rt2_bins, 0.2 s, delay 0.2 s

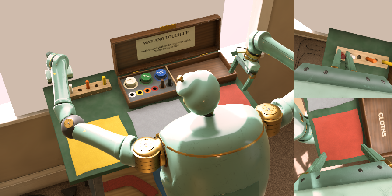R 443 -283 936, 0 34 -94, 100 1 1, 110. L 732 452 896, 42 1 -91, 1 -100 -1, 14. Base. Camera -763 533 2272, 66 -22 -72, -33 -94 -2

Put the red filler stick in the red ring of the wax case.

0 128 128 128 128 128 128 0 106 117 133 128 128 128 237 128 128 128
